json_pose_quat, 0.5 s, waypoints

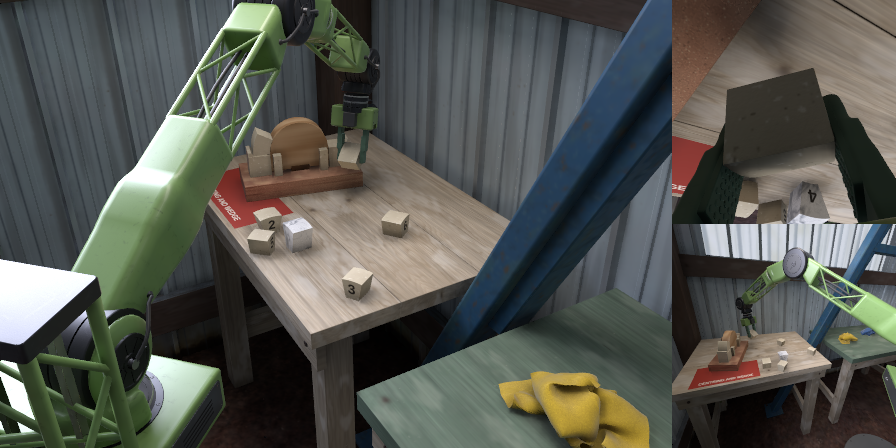R 1010 -86 103, -25 3 -97, -5 -100 -1, 50. Base. Camera -512 -571 815, 82 29 -49, 31 -95 -4
{"arm": {"position": [1.010, -0.086, 0.103], "rotation": [0.010, -0.992, 0.026, 0.126], "gripper": 0.050}, "base": [0.000, 0.000, 0.000]}

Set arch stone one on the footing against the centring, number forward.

{"arm": {"position": [1.061, -0.079, 0.133], "rotation": [0.011, -0.943, -0.332, -0.013], "gripper": 0.039}}
